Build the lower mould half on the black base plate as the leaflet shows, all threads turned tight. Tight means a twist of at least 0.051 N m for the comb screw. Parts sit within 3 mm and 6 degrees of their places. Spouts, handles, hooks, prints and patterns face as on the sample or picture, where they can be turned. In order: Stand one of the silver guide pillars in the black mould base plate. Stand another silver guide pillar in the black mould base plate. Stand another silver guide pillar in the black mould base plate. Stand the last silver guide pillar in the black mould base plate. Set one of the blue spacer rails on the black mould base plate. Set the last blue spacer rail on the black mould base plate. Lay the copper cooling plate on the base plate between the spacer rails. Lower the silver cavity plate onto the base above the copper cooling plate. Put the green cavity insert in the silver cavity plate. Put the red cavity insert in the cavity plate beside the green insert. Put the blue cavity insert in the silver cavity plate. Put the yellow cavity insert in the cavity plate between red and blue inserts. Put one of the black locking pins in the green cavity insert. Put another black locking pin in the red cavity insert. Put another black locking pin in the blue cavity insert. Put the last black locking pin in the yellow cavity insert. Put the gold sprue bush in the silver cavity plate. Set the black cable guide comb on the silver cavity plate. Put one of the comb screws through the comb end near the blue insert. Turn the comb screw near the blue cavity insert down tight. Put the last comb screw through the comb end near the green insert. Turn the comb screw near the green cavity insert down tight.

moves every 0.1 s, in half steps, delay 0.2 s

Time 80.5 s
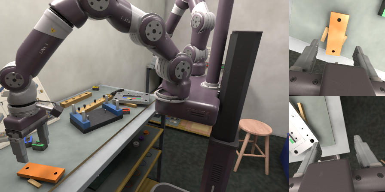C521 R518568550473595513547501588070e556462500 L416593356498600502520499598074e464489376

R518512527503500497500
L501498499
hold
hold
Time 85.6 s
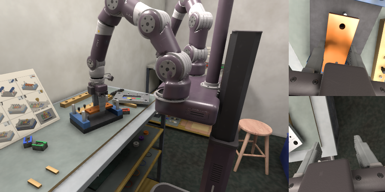C521 R524573560474596513545500589070e555466510 L442600448500600499429501570048e473484431

L489502491501500501500
R503498497 L480508486
L486514489
L496514496
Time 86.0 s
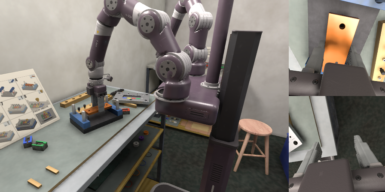C521 R524573560474596513545500589070e555466510 L440602447500600500429500570048e472484430

L501518499
L501520499
L501524499
L501518499501500499500
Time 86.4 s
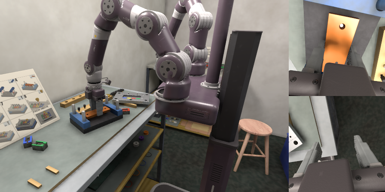C521 R524573560474596513545500589070e555466510 L439607446500600500429500570048e469488431

L501506499
L501504499
hold
hold
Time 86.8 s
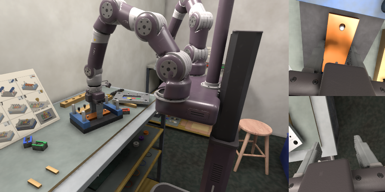C521 R524573560474596513545500589070e555466510 L439609446500600500429500570048e467491431

L501500499
L501500499500500500516
hold
hold
hold
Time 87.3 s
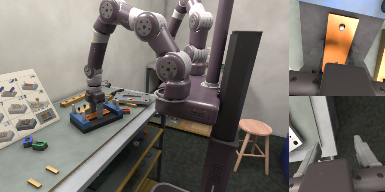C521 R524573560474596513545500589070e555466510 L439609446500600500429500571064e467491431

hold
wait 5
L501498496
hold
hold
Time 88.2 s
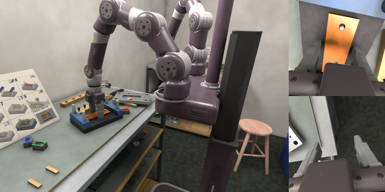C521 R524573560474596513545500589070e555466510 L439610446500600500429500570064e467491432

hold
L503476500
L507452507500504500500
L521430524500514500500
